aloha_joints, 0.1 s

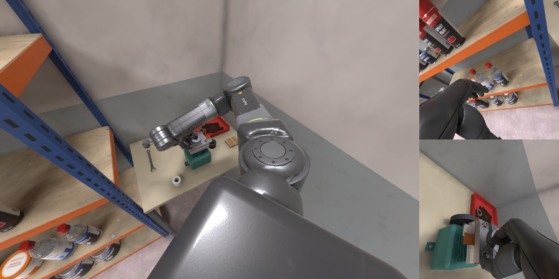R joints 78 61 -102 118 46 -111 112, 351 -393 193, -28 -26 -92, 52 -85 8, 3, tips 15 32 125, 16 56 125, 6 45 64, -10 41 58, -22 41 52. L joints -11 6 -3 136 5 -87 3, 330 198 142, 0 0 -100, -100 8 0, 96, tips 15 12 123, 21 -106 124, 4 -106 125, -13 -107 122, -28 -104 102. Torso joints 386. Base. Head -58 47. Camera 32 -69 718, 36 -57 -74, -85 -53 0
[-0.191, 0.112, -0.057, 2.369, 0.084, -1.519, 0.053, 1.00, 0.015, 0.012, 0.123, 0.021, -0.106, 0.124, 0.004, -0.106, 0.125, -0.013, -0.107, 0.122, -0.028, -0.104, 0.102, 1.355, 1.064, -1.783, 2.065, 0.795, -1.933, 1.947, 0.04, 0.015, 0.032, 0.125, 0.016, 0.056, 0.125, 0.006, 0.045, 0.064, -0.010, 0.041, 0.058, -0.022, 0.041, 0.052, 0.386, 0.000, 0.000, 0.000, -1.013, 0.827]

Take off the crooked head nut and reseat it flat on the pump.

[-0.192, 0.112, -0.057, 2.369, 0.083, -1.519, 0.053, 1.00, 0.015, 0.012, 0.123, 0.021, -0.106, 0.124, 0.004, -0.106, 0.125, -0.013, -0.107, 0.122, -0.028, -0.104, 0.102, 1.363, 1.064, -1.776, 2.069, 0.803, -1.943, 1.941, 0.00, 0.016, 0.038, 0.123, 0.017, 0.051, 0.123, 0.006, 0.045, 0.064, -0.010, 0.042, 0.057, -0.021, 0.040, 0.052, 0.386, 0.000, 0.000, 0.000, -1.012, 0.826]
